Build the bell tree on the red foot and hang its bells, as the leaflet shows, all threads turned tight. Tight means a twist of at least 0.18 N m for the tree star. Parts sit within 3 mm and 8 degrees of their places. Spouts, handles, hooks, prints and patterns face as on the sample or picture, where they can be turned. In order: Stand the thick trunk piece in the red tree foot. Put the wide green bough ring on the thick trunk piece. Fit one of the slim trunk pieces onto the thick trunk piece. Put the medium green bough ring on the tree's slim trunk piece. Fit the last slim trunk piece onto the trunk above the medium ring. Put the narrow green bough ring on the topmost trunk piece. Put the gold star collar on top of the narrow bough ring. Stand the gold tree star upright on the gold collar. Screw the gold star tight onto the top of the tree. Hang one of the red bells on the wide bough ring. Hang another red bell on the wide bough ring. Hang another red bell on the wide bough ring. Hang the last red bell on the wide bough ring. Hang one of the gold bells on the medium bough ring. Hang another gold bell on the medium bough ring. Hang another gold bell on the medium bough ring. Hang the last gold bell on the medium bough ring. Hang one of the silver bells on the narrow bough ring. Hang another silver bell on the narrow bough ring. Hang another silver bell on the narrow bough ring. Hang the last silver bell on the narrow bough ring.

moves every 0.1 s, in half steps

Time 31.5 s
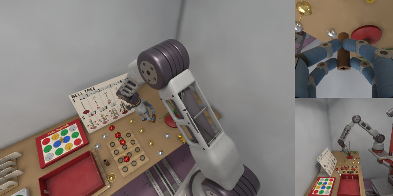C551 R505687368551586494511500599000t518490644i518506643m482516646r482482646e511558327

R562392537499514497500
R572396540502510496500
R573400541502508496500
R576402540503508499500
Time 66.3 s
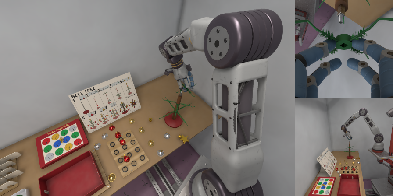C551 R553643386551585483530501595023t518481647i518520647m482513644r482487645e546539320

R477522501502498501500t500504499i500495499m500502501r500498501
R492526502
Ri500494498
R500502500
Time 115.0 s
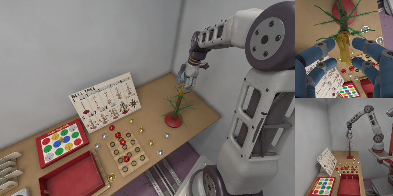C551 R548640387489599498521500402027t518479647i518521647m482522647r482479647e560530306

R471446487500484496500t500499500i500501500m500501500r500499500
R442482474498470495500t500498500i500503500m500503500r500497500
R418528463496458491500t500494500i500506500m500506500r500494500
R403552457494450490500t500492500i500508500m500508500r500492500
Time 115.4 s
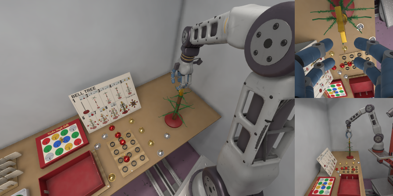C551 R537636382495600495541497409035t518474647i518525647m482525647r482475647e556529303

R400556454493448492500
R401560457492448494500t500498500
R401564461491448495500
R401566465492448498500
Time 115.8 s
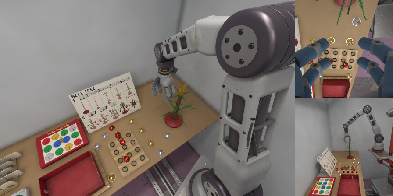C551 R516649372504599489572490431046t518469647i518531647m482531647r482469647e545532308

R401568468493448501500
R405572470492448502500
R405576475494448503500
R407576475493448505500
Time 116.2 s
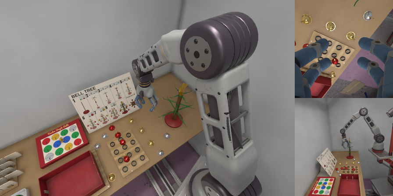C551 R496664366509599486592487464046t518469647i518531647m482531647r482469647e531540315

R406576477493448505500
R407578480494448506500
R408578481494448508500
R410578482494450508500
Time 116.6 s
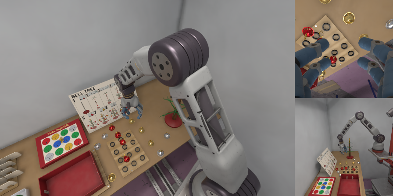C551 R476680361511598484599490503046t518469647i518531647m482531647r482469647e514552321

R408580481494450508500
R408580481494448508500
R410580482494450508500
R423580484494456508500
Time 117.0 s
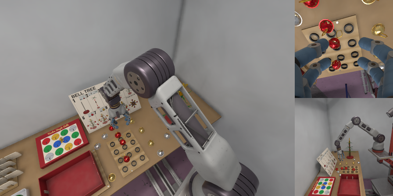C551 R457697357512598483592495540046t518469647i518531647m482531647r482469647e498567324

R439576483494466506500
R464562488497478505500
R483544493
R496522498499496502500
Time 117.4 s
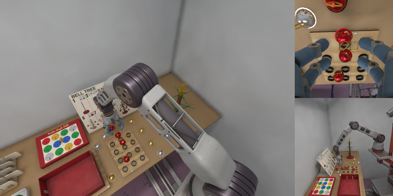C551 R448711354512598483583499555046t518469647i518531647m482531647r482469647e490579326

R498508499
hold
hold
R503520499
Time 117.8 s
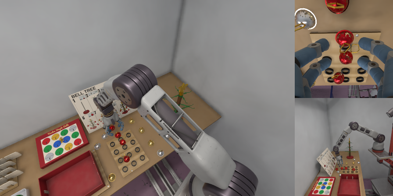C551 R448712354512598483583500556046t518469647i518531647m482531647r482469647e489580326

R505542498502500501500
R506554497502498501500
R505552496t500502500i500498500m500497500r500502500
R502548496t500506500i500495500m500494500r500505500
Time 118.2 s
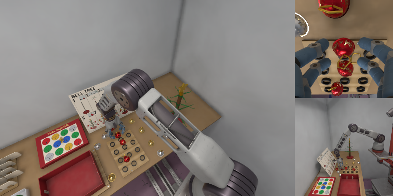C551 R449723353512598483582500557044t518470647i518530647m482530647r482470647e487586328

R503540495t500509500i500491500m500491500r500509500
R502522496t500506500i500489500m500494500r500511500
Rt500506500i500495500m500494500r500505500
Rt500504500i500495500m500495500r500505500
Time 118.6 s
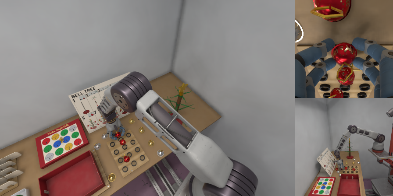C551 R449727353512598483582500557026t518479647i518521647m482522647r482479647e486589329

Rt500504498i500496498m500494498r500504498
Rt500506497i500491497m500490496r500509497
Rt500507497i500491496m500490496r500509496
Rt500507498i500490497m500490497r500510497
hold
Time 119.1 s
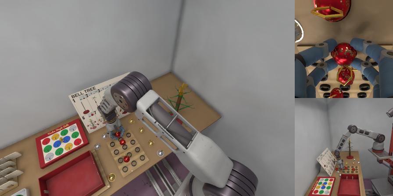C551 R449727353512598483582500557019t518483646i518518645m482518646r482482645e486589329

hold
hold
R502482501t500507498i500490497m500490497r500510497
R504462505500502500500
R517442516499510502500
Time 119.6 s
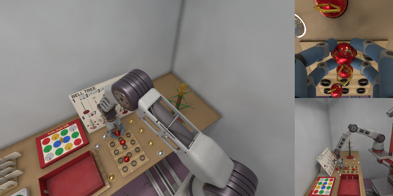C551 R450722354512598483583500556019t519483646i518518646m482518646r482483646e487586328

R532436530501518503500
R554436551502530505500
R571444567502540505500
R581446577499546506500
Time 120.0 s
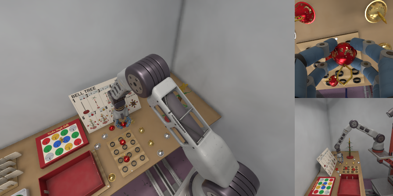C551 R462709365504598482594503534018t519483646i518518646m482518646r482483646e499575332

R581448577499546506500
R584452581497544505500
R583458582497540505500
R584466585495536504500t500505498i500491497m500491497r500509497
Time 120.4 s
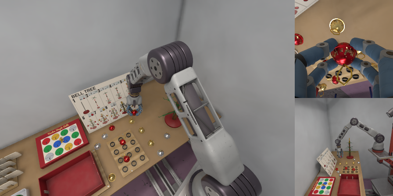C551 R479699382493598481600508503018t519483646i518518646m482518646r482483646e515568340

R585474588495532504500
R583488591495524504500
R582496593495518504500
R579508594495510502500t499506498i500490497m500490497r500510497
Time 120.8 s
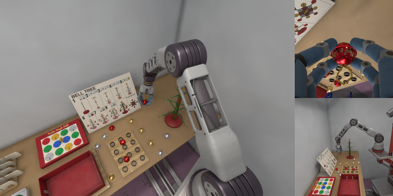C551 R494697399487597479599511487019t519483646i518518646m482518646r482482646e529571349

R579518594497504501500
R576528592497500501500
R579532590496498500500
R584538581493496496500
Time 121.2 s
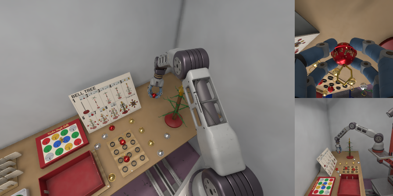C551 R513703421486596475598510486018t518483646i518517646m482518646r482483646e539585361

R588540565489494494500i501491497m501491497r501509497
R583542531485494490500
R574540496484494487500t500505498i501492497m501492497
R553526476488496489500
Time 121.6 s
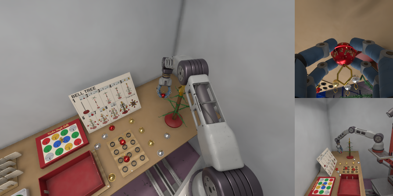C551 R530711426494593465599502490019t518483646i518517646m482518646r482482646e546602368

R534512470
R515504481499498497500
Rt500506498i501490497m501490497r501510496
R498502499m501490497r501511496
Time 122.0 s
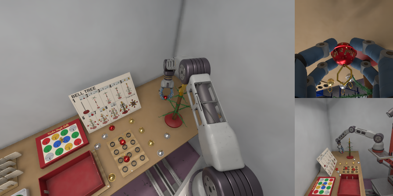C551 R533712422496593463600500490018t519483646i518517646m482518646r482483646e548600368

Rr501511496
R501500498i501490496r501510496
R504500488
R508502477499498497500i501491497m501491497r501510497
R510508473
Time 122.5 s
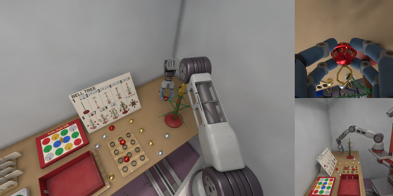C551 R534712420497593463600499491018t519483646i518517645m482518646r482482646e548598367

R508518477
R508520481
R507518488t499504499i501493498m501493498r501508497
R503510495t500501499i500498499m500498499r500503499
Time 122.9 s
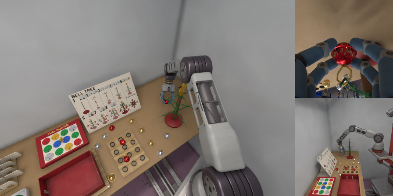C551 R535715416498593463600499491018t519483646i518517646m482518646r482482646e548597367

R501504498t500499500i500501500m500501500r500499500
hold
Rt500499500m500501500r500499500
Rt500499500i500501500r500499500
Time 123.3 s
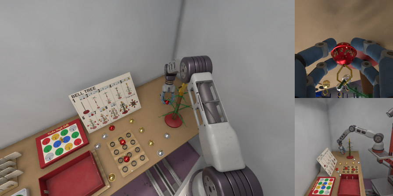C551 R536716415498593463600499491022t519481646i518519646m482519646r482481646e548597367

Rt500497500i500503500m500503500r500497500
Rt500496500i500504500m500504500r500496500
Rt500497500r500497500
hold
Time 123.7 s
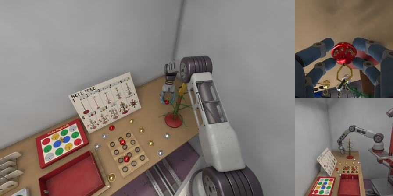C551 R536716415498593463600499491029t519477646i518522646m482523646r482477646e548597367

Rt500499500i500501500r500499500
Ri500501500m500501500
Rr500499500
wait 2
R501482507t500495500i500505500m500504500r500495500
R501460516502500501500m500505500
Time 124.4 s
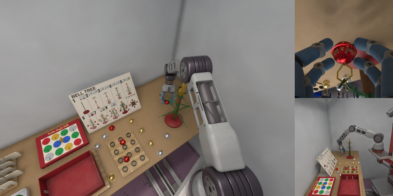C551 R536716415498593463600499491031t519476646i518524646m482524646r482476646e548596367

R497436523503496504500t500496500
R490422524506490506500
R469410520512482511500t500497500i500503500m500503500r500497500
R445408509516478513500
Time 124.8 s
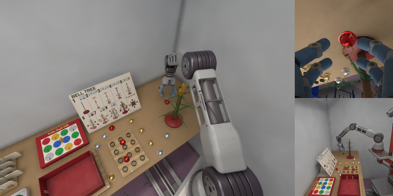C551 R533699421496595468600504499042t519471646i518529646m482529646r482471646e548587363

R419438482511490501500
R400474454504508488500
R390504439500522479500
R389518437499530477500
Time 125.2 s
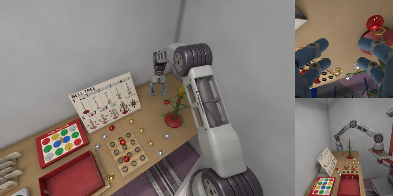C551 R513691413501596472600498496046t519469646i518531646m482531646r482469646e536578356

R389526437500528479500
R391526437499522484500
R391526437501514489500
R391526438503506495500
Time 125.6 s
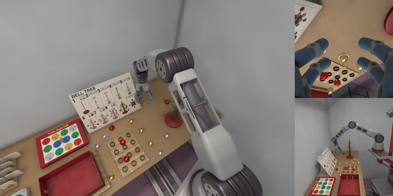C551 R493696402508596472597486481046t519469646i518531646m482531646r482469646e520580351

R391522436504500500500
R391522436504496505500
R391520436503490506500
R393520437503488511500
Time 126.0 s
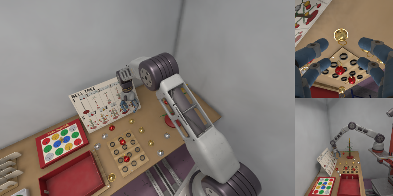C551 R467702386508597475598487483046t519469646i518531646m482531646r482469646e506581343

R391520436504486514500
R394520439504486514500
R401528443503488511500
R415534451503490511500
